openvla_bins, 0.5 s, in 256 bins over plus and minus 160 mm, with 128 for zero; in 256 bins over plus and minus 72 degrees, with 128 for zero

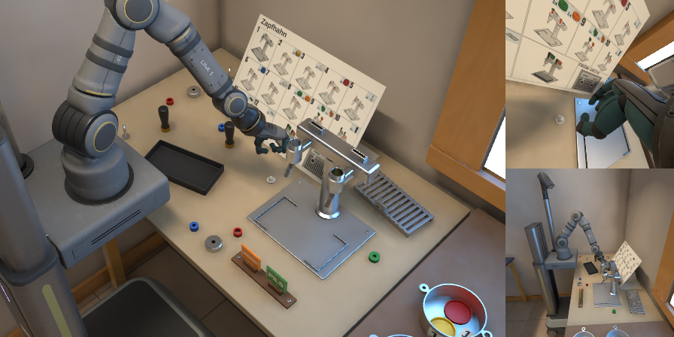R 49 -36 1527, -3 68 73, 99 -5 9, 11, tips 15 23 91, 15 56 92, 5 36 62. Base. Camera 1198, 1 -68 -73

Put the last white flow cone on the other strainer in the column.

129 159 163 128 127 126 34 128 128 128 128 128 128 128 128 128 128 128 128
